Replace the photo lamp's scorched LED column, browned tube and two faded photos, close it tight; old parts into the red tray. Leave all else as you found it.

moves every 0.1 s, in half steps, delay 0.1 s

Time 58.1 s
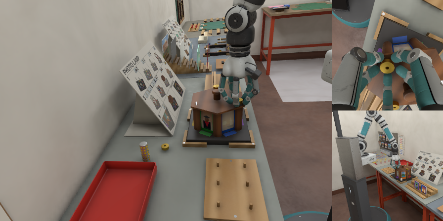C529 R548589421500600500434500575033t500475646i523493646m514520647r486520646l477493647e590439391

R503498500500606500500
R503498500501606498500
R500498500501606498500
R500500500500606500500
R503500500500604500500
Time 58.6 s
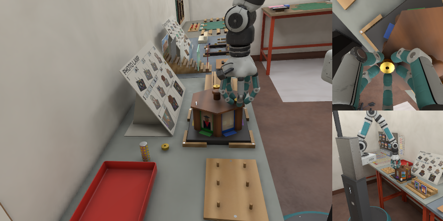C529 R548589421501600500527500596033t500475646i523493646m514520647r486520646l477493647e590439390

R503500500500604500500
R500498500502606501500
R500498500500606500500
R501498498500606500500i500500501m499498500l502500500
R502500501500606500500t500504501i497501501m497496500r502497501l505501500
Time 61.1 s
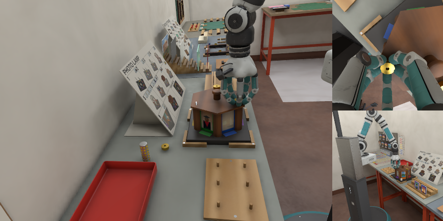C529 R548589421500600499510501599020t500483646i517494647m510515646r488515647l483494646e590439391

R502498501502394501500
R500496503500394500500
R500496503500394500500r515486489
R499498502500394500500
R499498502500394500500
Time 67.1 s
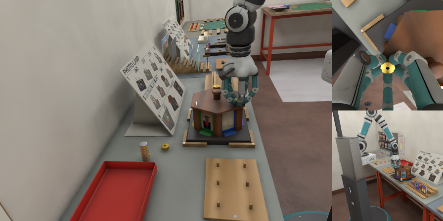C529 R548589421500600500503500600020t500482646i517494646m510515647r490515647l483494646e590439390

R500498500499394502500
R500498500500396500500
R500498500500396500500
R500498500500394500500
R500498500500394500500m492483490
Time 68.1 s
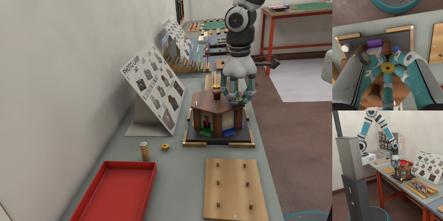C529 R548589421500600500407500462020t500482647i517494646m511515647r490515647l483494646e590439390

R500498500499396502500t500509495i488504493m494488493r507489493l511507493
R500498500500394500500t500503498i496501498m498496498r502497498l503502498
R500498500500394500500t500499500i500499500m500501500r499500500l499500500
R503498500500394500500r499500500
R502498501500404500500t500499500i500500499m500500499r499500500l499500500
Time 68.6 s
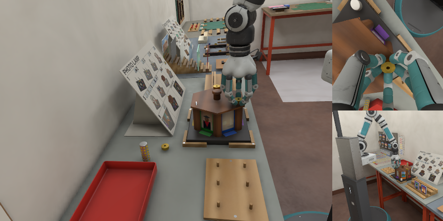C529 R548589421500600500481500402023t500480647i519494647m512516647r490516647l483494646e590439390

R500500500500474500500t500499500i501500500m501500500r500501500l499500500
R503500500500556500500t500497499i503499499m503501499r499503499l497499499
R503500500500596500500t500496500i505498500m503503499r497505499l495499500
R502500501500606500500i504499500
R500498500500606500500i502500500m501502500r497502500
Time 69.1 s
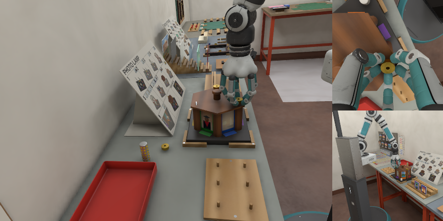C529 R548589421500600500481500402029t500477646i521493646m514518646r488518646l480493646e590439390

R501498498500606500500
R501500498501604498500
R502500501501604498500
R502500501500606500500
R502500501500606500500
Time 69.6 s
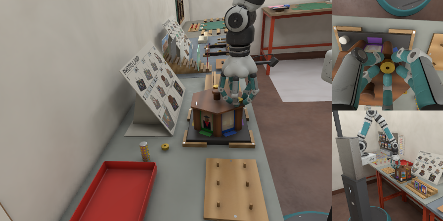C529 R548589421501600500407500463033t500476647i523493646m515520646r485520646l477493647e590439390

R501498498500606500500
R501498498500606500500
R503500500500606500500
R502500501500604500500
R500500500500604500500
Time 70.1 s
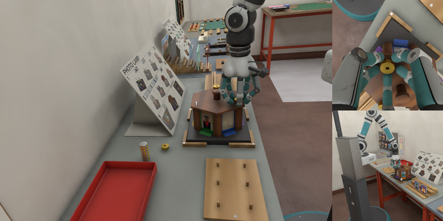C529 R548589421500600500418500558033t500476647i523493646m515520646r485520646l477493647e590439390

R500498500500606500500
R500498500500606500500
R502500501500606500500
R503500500500606500500
R503500500500604500500
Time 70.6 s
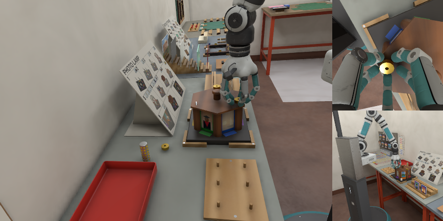C529 R548589421500600499504501600033t500476647i523493646m515520646r485520646l477493647e590439391

R501498498501604498500
R500498500501606498500
R500500500500606500500
R503500500500606500500
R503500500500606500500t500501500l501500500
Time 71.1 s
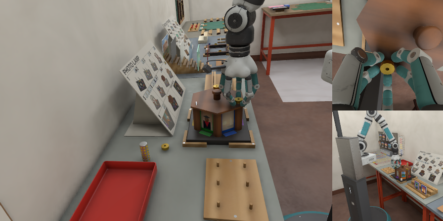C529 R548589421500600499586500551033t500476647i523493646m515520646r485520646l477493647e590439391

R500498500502604501500t500504500i497501500m498497500r502497500l504501500
R500498500501604498500t500508500i494502500m496494500r504494500l508502500
R503500500500578500500t500505500i491503500m494492500r506492500l505502500
R502500501500536500500t500505500i496501500m497496500r503496500l505502500
Rt500502499i499500499m499499499r501499499l503501498
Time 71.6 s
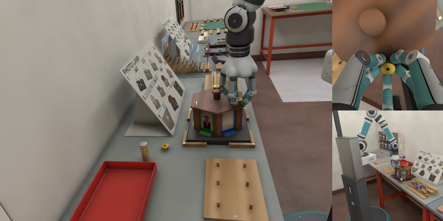C529 R548589421500600500593500464023t500481647i519494647m512516647r488516647l481494647e590439391

R500500500t500507496i493502495m495494495r504494495l511503494
Rt500511494i486505492m490488491r509488491l517504490
R502500501500472500500t500509495i488504494m491490493r507489493l515503492
R503498500500430500500l514503493
R503498500500402500500m492490493
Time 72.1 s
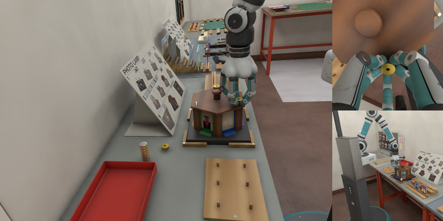C529 R548589421500600500595499468021t500483646i518495646m511515646r488515646l482494647e590439391

R502498501499394502500t500510495i487503493m492488492r509489493l516505491
R502498501499394502500t500512493i484504491m490486490r511487491l519506489
R502498501500396500500r512487491
R502498501500394500500i484503491m490486491l519507489
R502498501500394500500
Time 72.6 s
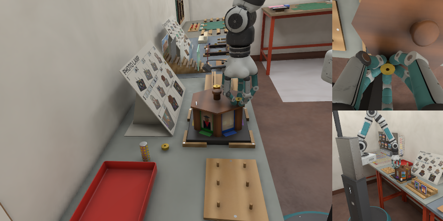C529 R548589421500600500581500559020t500483646i518495646m511515646r488514646l482494647e590439391

R502496501499394502500
R502498501499394502500
R502498501502394501500
R500498500502394501500
R499498502500394500500
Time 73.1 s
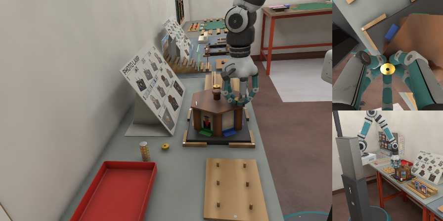C529 R548589421500600500495500600020t500483646i518495646m511514646r489514646l482494647e590439391

R500498503500396500500
R499498502500396500500
R499498502500394500500t500513493m489488491r511488491l519505489
R499498502499394502500
R500498500499394502500
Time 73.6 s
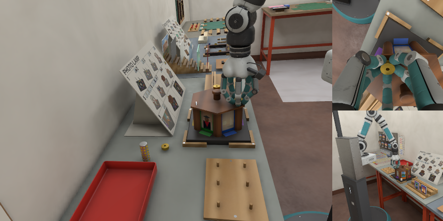C529 R548589421500600500414500550020t500483646i518494646m511514646r489514646l482494647e590439391

R500498500500394500500
R500498500500394500500
R500498500500394500500
R500498500500394500500
R500498500500394500500
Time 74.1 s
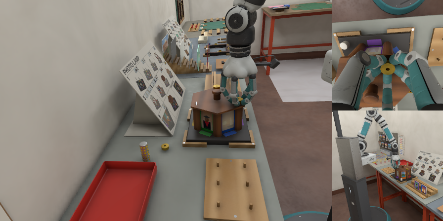C529 R548589421500600500411500455020t500483646i518495646m511515646r489514646l483494647e590439391

R500496500500396500500
R500496500499396502500i483502491
R500496500499394502500
R500496500500394500500
R500496500500394500500
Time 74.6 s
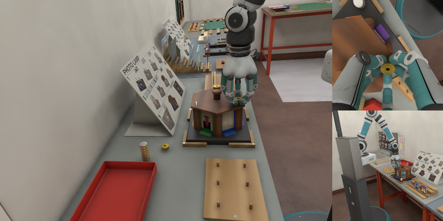C529 R548589421500600500489500401020t500483646i518494646m511514646r489514646l483494647e590439390

R500496500500394500500
R503496500500408500500
R503498500500448500500
hold
R502498501500498500500
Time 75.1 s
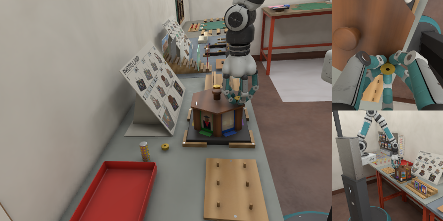C529 R548588421501600500565500424020t500483646i518494646m511514646r489515646l483494647e591439390

hold
hold
R500478497499504502500
R492460494499512502500
R473462482500536500500
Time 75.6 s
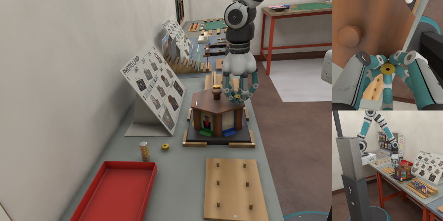C529 R548585421500600499564500423020t500483646i518494646m511514646r489515646l483494647e592438389

R453478470501562498500
R440496463500576500500
R437510463500582500500i484504490m488488491r510487491l519504489
R439516465500586500500
R440518463500586500500
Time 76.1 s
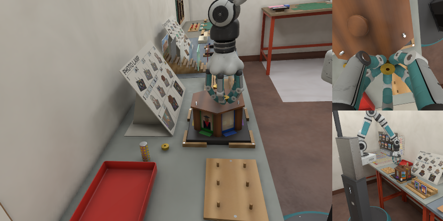C529 R534583413501600500507500400020t500483646i518494646m511514646r489514646l483494647e589438385

R440518463499586502500
R440518463499588502500
R440518463500590500500
R439518462500590500500
R440524463500592503500
